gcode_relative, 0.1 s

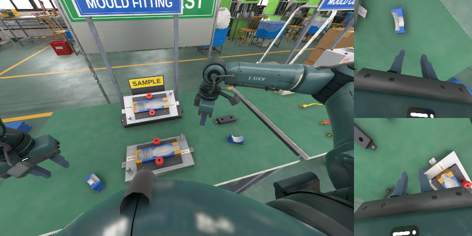R 411 -207 139, 0 -1 -100, -87 50 -1, 27. L 342 319 116, 0 -1 -100, -41 91 -1, 39. Base. Head -14 46. Camera 108 -19 497, 68 -17 -72, -24 -97 0

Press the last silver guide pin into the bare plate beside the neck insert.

M2
